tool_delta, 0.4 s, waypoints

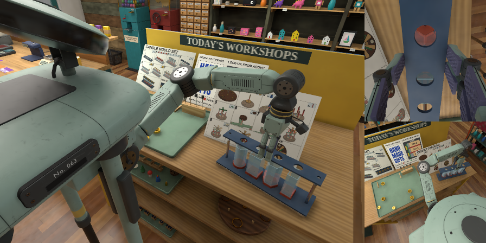R 294 497 551, 0 100 0, -70 0 -72, 57. Base. Camera 652, -1 56 83, 100 2 0

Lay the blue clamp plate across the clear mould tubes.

R499500510500500500490
